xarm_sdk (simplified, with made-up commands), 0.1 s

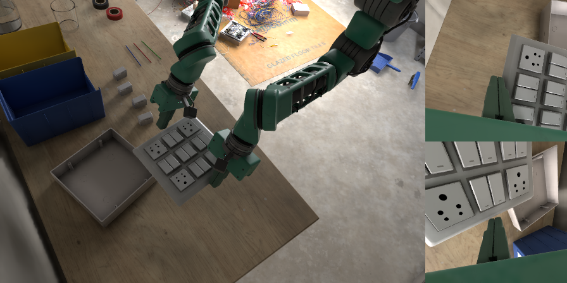R 374 69 96, 39 4 -92, 91 10 40, 0. L 349 285 100, 40 6 -92, 12 -99 -2, 0. Camera 611 506 783, -41 -40 -82, -82 56 13
right.set_servo_cartesian([373.9, 68.8, 95.8, 156.7, 0.4, 96.3])
right.set_gripper_position(0)
left.set_servo_cartesian([349.1, 285.2, 100.0, -178.8, -23.6, 6.2])
left.set_gripper_position(0)

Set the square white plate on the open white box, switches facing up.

right.set_servo_cartesian([417.9, 42.8, 97.5, 153.7, -0.3, 100.8])
left.set_servo_cartesian([377.0, 248.8, 99.8, -180.0, -25.9, 11.2])
